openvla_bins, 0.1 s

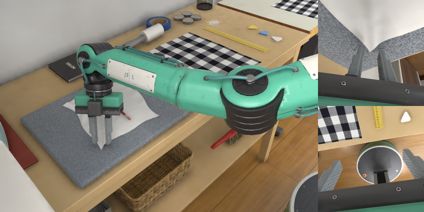R 380 -410 962, 4 77 64, 73 -46 51, 110. L -148 84 769, -1 95 30, 99 4 -10, 25. Camera 590, -4 -77 -64

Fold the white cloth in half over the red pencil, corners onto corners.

128 128 128 128 128 128 255 127 130 129 128 128 128 58
